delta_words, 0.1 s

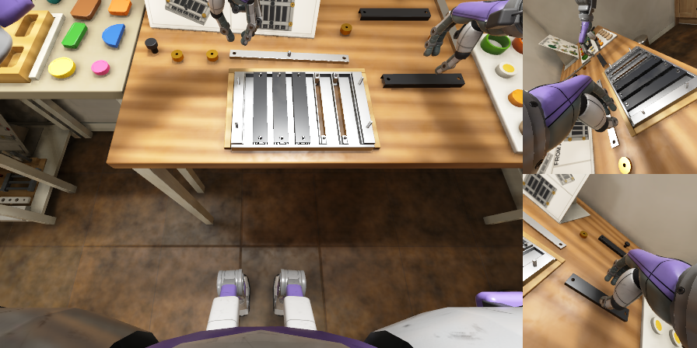R 359 365 394, 0 100 0, -6 0 100, 32, tips 15 23 125, 24 70 125, 7 71 125, -10 40 66. L -48 339 428, 0 100 0, -100 0 3, 12, tips 15 -34 124, 24 -60 125, 6 -60 125, -10 -40 66. Base. Head 0 69. Camera 436, 0 93 36, 100 0 0

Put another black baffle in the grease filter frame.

R right 8 down 16 away 2 cw 2 close 1i500499500m500500500r500500500 L right 0 open 1t500500499i500500500m500501499r500501500
